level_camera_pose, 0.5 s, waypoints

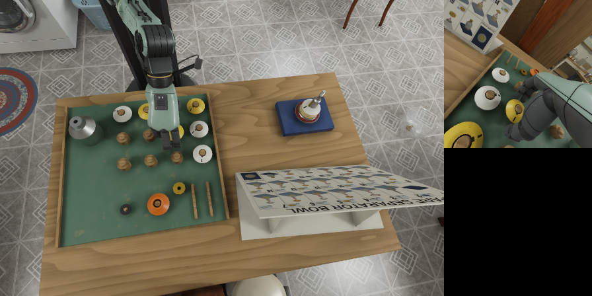R -107 673 305, 0 100 0, 1 0 -100, 67, tips 19 13 149, 31 99 150, 8 99 150, -13 48 80. Base. Camera 707, 6 94 35, 100 -6 0
R473668326500600500501500400067t500500500i500500500m500500500r500500500 B500500500

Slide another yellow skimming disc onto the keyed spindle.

R473668326500600500501500400049t500507500i500491500m500492500
